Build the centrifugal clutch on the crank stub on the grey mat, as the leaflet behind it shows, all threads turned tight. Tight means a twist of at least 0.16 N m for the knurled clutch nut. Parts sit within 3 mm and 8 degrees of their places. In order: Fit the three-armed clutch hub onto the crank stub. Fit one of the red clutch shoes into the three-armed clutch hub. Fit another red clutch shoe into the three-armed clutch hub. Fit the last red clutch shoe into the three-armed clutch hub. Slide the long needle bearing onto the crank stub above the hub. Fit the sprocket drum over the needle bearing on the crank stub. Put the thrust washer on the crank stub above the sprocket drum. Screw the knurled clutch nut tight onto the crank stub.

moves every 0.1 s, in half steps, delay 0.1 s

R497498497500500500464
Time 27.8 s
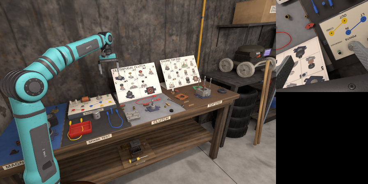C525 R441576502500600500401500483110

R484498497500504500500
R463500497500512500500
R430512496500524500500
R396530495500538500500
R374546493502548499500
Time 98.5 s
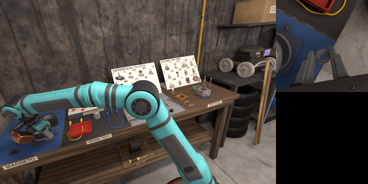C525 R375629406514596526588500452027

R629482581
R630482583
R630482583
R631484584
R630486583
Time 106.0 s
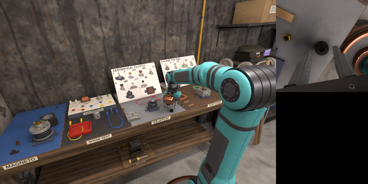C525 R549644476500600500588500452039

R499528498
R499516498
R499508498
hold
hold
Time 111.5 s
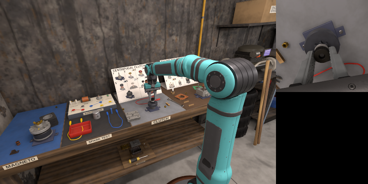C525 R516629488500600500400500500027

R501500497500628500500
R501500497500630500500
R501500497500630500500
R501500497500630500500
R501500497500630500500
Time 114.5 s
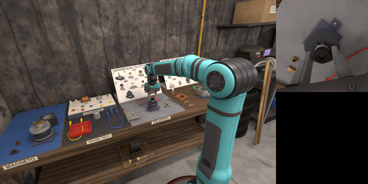C525 R516629488500600499400500507035

R502496499501370502500
R502498499501370502500
R501498497501372502500
R499498498500372500500
R499496498500370500500
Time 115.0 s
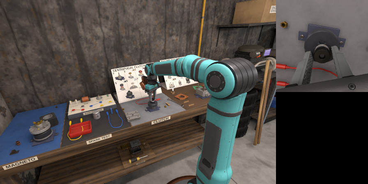C525 R516629488500600500444500417035

R500496500500370500500
R502498499500370500500
R502498499500372500500
R501498497500372500500
R501496497500372500500
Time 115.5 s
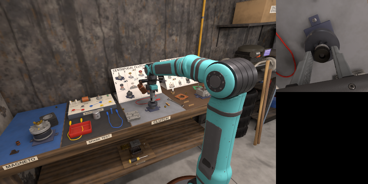C525 R516629488500600500544500410035

R501496497500370500500
R502498499498370501500
R502498499498370501500
R500498500500372500500
R499496498500404500500
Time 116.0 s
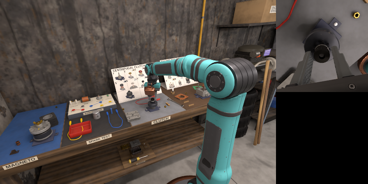C525 R516629488500600500600500493035

R501498497500450500500
R501498497
hold
hold
R501498497500512500487
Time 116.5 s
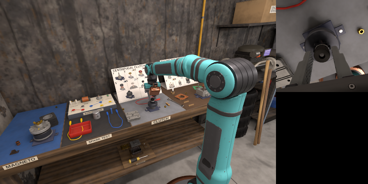C525 R516629488500600500599500515035

R501498497500528500500
R501498497500564500500
R501498497500600500500
R501498497500622500500
R501498497500628500500
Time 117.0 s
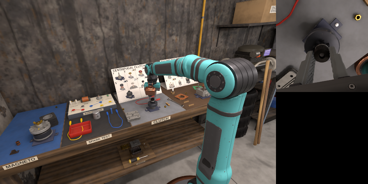C525 R516629488500600500591500459027

R501498497500628500500
R501498497500630500500
R501498497500630500500
R501498497500630500500
R501498497500628500500
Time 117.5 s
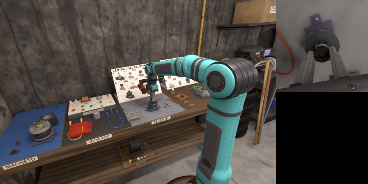C525 R516629488500600500511500401027

R501498497500628500500
R501498497500630500500
R501498497500630500500
R501498497500630500500
R501498497500628500500
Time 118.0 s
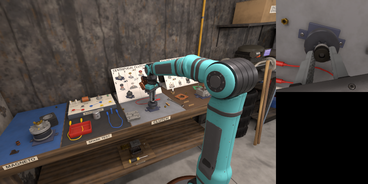C525 R516629488500600500420500441027

R501498497500630500500
R501498497500630500500
R501498497500630500500
R501498497500628500500
R501498497500628500500
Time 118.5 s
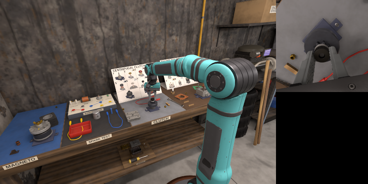C525 R516629488500600500408500540027

R501498497500628500500
R501498497500630500500
R501498497500630500500
R501498497500630500500
R501498497500630500500
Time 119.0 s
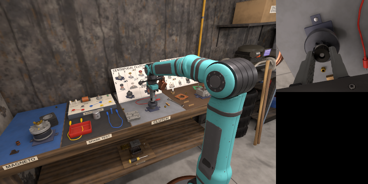C525 R516629488500600500488500599027

R501498497500630500500
R501498497500628500500
R501498497500626500500
R501498497500596500500
R501498497500552500500
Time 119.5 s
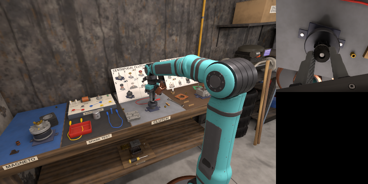C525 R516629488500600500576500565027

hold
hold
hold
R501498497500488500510
R501498497500472500508
R501498497500436500500
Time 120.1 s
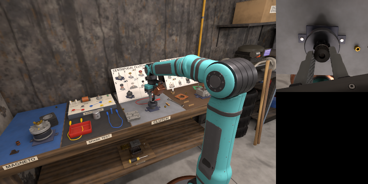C525 R516629488500600500578500562037

R500498500500400500500
R500498500500378500500
R500498500500372500500
R501496497500370500500
R501496497501370502500
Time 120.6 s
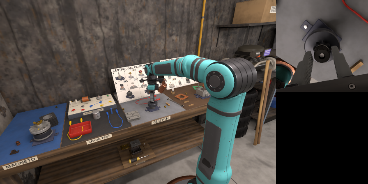C525 R516629488500600499506501600035

R501498497501370502500
R501498497501372502500
R501498497502372499500
R501498497502372499500
R502498499500370500500
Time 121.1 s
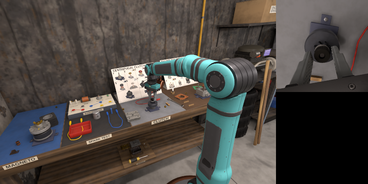C525 R516629488500600500417500555035

R502498499500370500500
R502498499500370500500
R501498497501372502500
R499496498500372500500
R499496498500372500500
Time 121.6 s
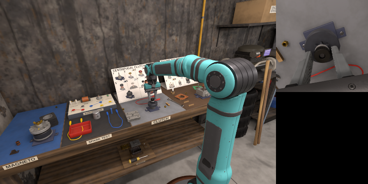C525 R516629488500600500410500456035

R499498498500370500500
R502498499498370501500
R502498499498370501500
R502498499500372500500
R501498497501372502500
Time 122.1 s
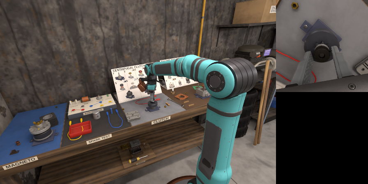C525 R516629488500600500494500400035

R501498497500370500500
R502498499500370500500
R502498499500370500500
R501498497500372500500
R501496497500372500500
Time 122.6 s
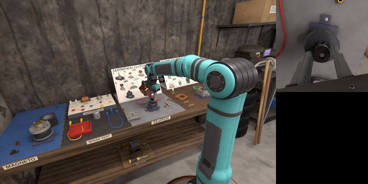C525 R516629488500600500583500444035

R499498498500372500500
R500498500500404500500
R500498500499448498500
hold
hold
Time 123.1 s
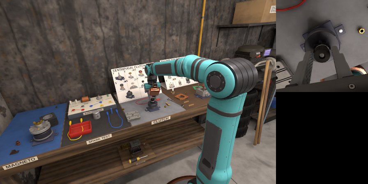C525 R516629488500600500599500516035

hold
R501498497500512500487
R501498497500528500500
R501498497501566502500
R501498497501600502500
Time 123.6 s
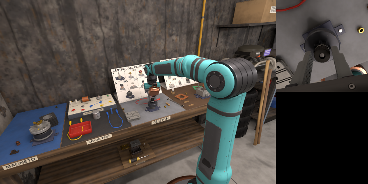C525 R516629488501600500600499504035

R501498497500622500500
R501498497500628500500
R501498497500630500500
R501498497500630500500
R501498497500628500500
